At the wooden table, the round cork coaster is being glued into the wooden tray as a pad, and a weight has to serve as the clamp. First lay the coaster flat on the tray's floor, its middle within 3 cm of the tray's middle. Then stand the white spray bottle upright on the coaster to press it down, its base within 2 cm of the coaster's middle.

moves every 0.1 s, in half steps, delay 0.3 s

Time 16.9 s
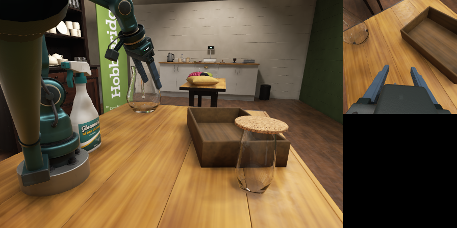C515 R488522415529578556572521433054

R598520469497522452500
R593522459491524452496
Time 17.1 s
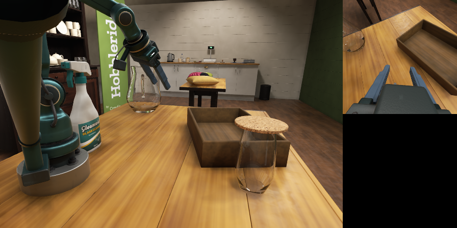C515 R495523416540570559571516432050

R585524447485526454500
R579524437479528458496
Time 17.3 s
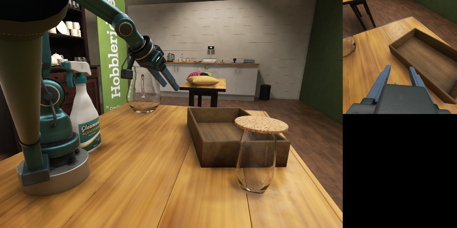C515 R503524414552564556569507428046

R571526429473528462500
R563526423470528464496
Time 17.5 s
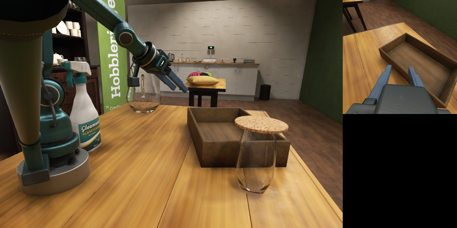C515 R508525412561560552566499425042

R553526421466528468500
R545524421462526471496
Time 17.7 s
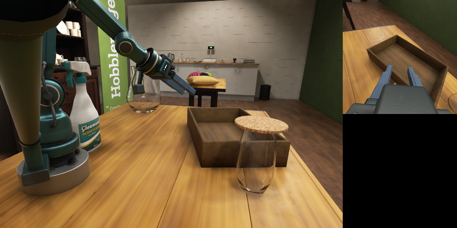C515 R514527407571555545560488420038

R537522421460526475500
R531520422458524477500
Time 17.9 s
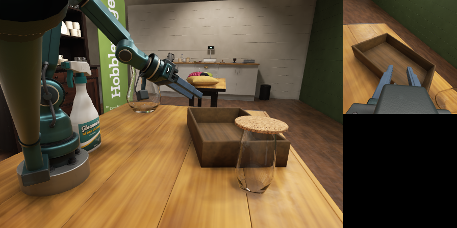C515 R520530400580550532550474417034

R525518424456524479500
R519516426456522479500
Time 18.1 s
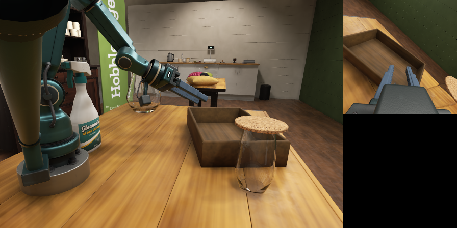C515 R523531395585547524544464417030

R513514428454520481500
R509510430454520483497
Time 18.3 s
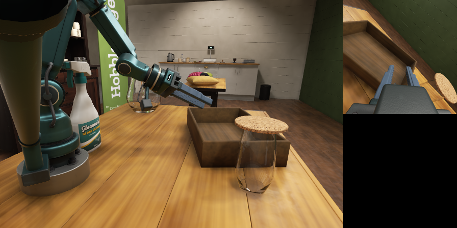C515 R525532389589544514536453419030

R505506434452520485497
R501504438452518487500
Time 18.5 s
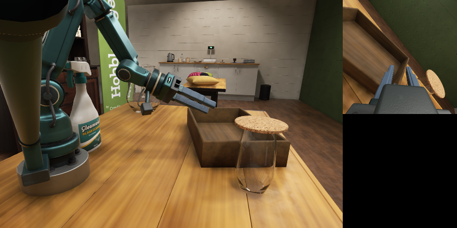C515 R527534382592539501526439425030

R497502442452518489500
R495500444452516489500
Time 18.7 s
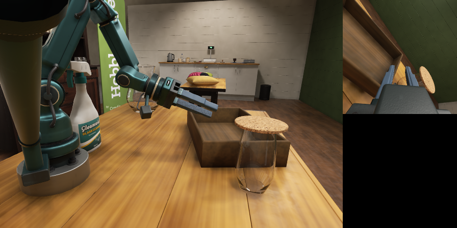C515 R528535377594534491520429433027

R493498448450516491500
R491494452450516491500
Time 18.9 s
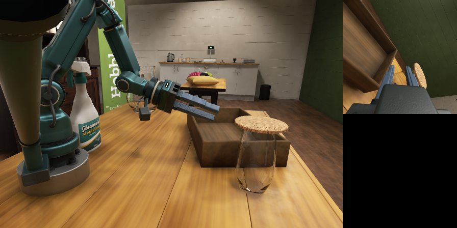C515 R528535372594529483514420442027

R487492456450516493500
R487492460450514493500
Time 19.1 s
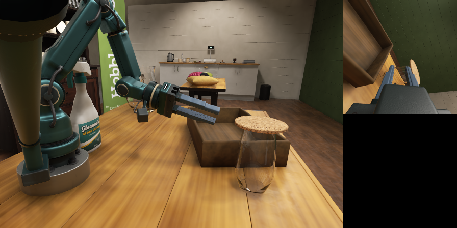C515 R527535369594525477511414449027

R487492464450512493500
R488490470450512495500
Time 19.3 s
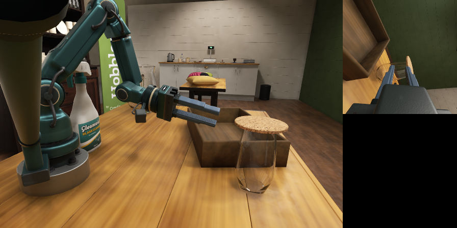C515 R527534365594519470507408461027

R490492476456510495500
R494494482466508496500
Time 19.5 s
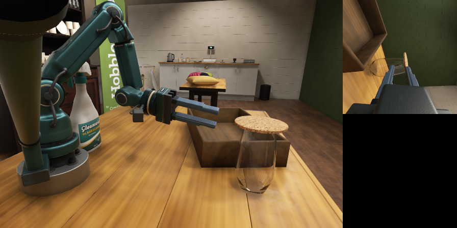C515 R526534362593513465504404474027

R498496488478504498500
hold
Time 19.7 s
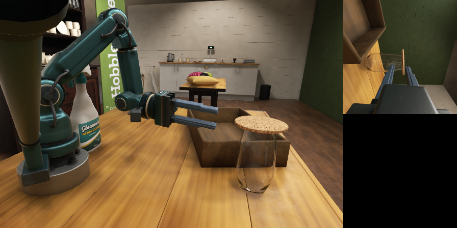C515 R525533360592507460502401487027

R500498496494502500500
hold
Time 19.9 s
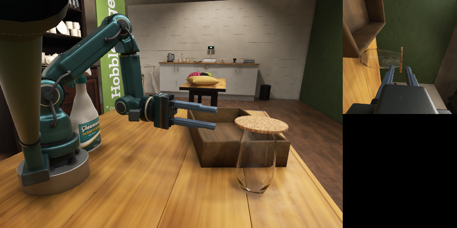C515 R524533358591501458500400498027

hold
hold
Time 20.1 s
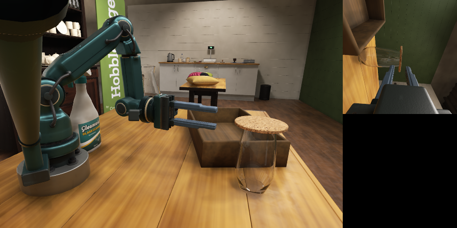C515 R524532358591500458500400500027

R516500494
R532498488
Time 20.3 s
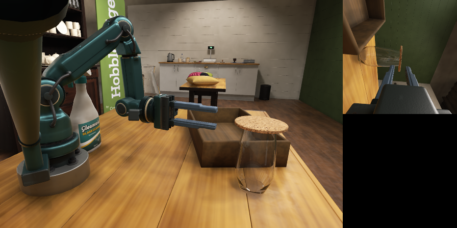C515 R524532358590500457500400500027

R550498479
R558498473
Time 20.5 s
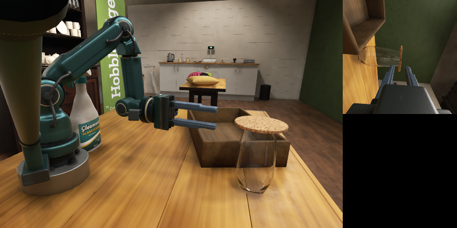C515 R524532357590500457500400500027

R554498475
R544498477500498500500
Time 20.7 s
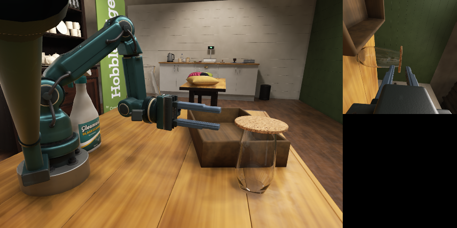C515 R528532356590500457500400500027

hold
R514500492
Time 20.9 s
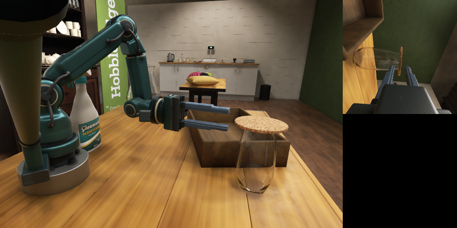C515 R532532354590500457500400500027

hold
hold
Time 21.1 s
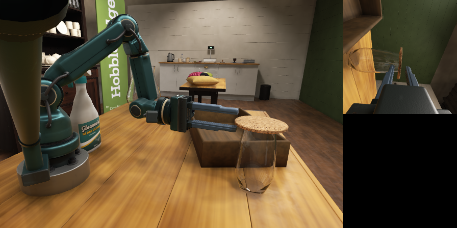C515 R535532352591500457500400500027

hold
R500500500500500500473
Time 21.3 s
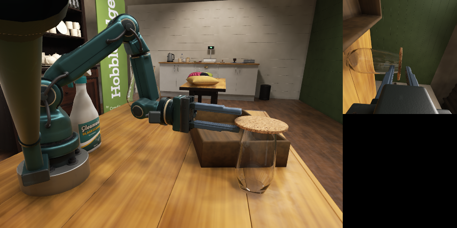C515 R536532352591500458500400500027

hold
hold
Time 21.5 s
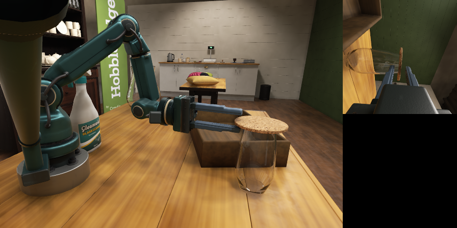C515 R536532352591500458500400500027

hold
hold
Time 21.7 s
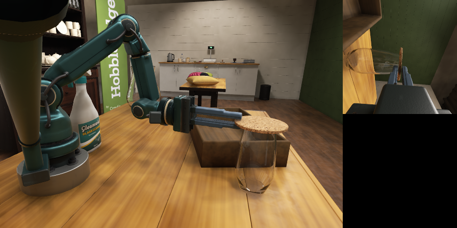C515 R536532352591500458500400500005

hold
R500482504500498500500
R500464508502494502500
R504454522504482506500
R505460536504470512500
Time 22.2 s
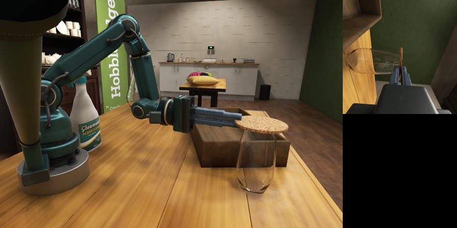C515 R536532352591500458500400500005

R505476548504460514500
R505490554504454518500
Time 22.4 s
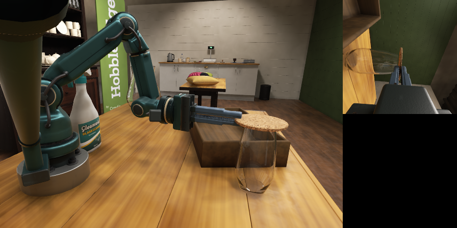C515 R536530353591500459500400500005

R505500558504452518500
R505506560502450520500
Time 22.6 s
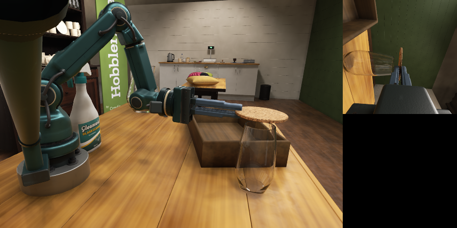C515 R536526355593503464503400499005

R505510560500450520500
R505512560500450520500
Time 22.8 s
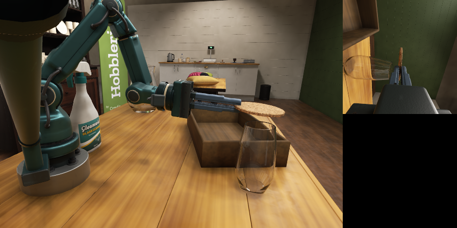C515 R537525359597508476507400498005

R507514562498450520500
R507514562498450520500
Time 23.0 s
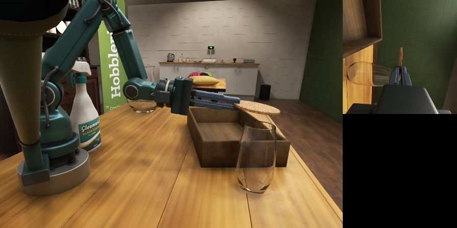C515 R537525363599513489513401498005

R507514564496450520500
R507514564494450520500
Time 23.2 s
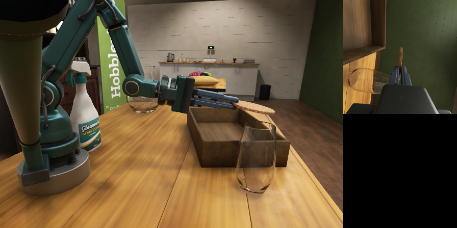C515 R538526368598518502518402501005

R509514564492450518500
R509516564492448518500
